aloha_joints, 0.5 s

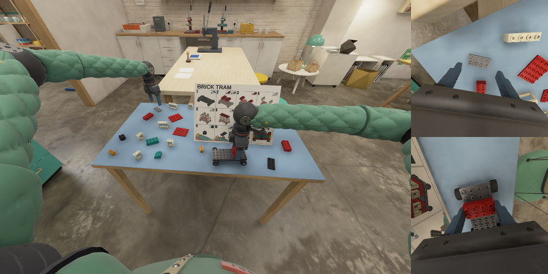R joints 86 43 -94 128 -97 86 -12, 577 -88 49, 0 1 -100, -99 -12 0, 63. L joints 106 42 -125 70 110 -72 -11, 953 443 67, 0 0 -100, -53 -85 0, 77. Torso joints 558. Base. Head 6 43. Camera 145 11 541, 72 8 -69, 11 -99 0
[1.848, 0.731, -2.176, 1.215, 1.922, -1.255, -0.191, 0.70, 1.498, 0.750, -1.635, 2.235, -1.692, 1.507, -0.203, 0.57, 0.558, 0.000, 0.000, 0.000, 0.107, 0.751]

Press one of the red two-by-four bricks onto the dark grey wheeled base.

[1.840, 0.727, -2.174, 1.206, 1.922, -1.253, -0.195, 0.70, 1.487, 0.749, -1.642, 2.229, -1.705, 1.502, -0.207, 0.47, 0.556, 0.000, 0.000, 0.000, 0.108, 0.751]
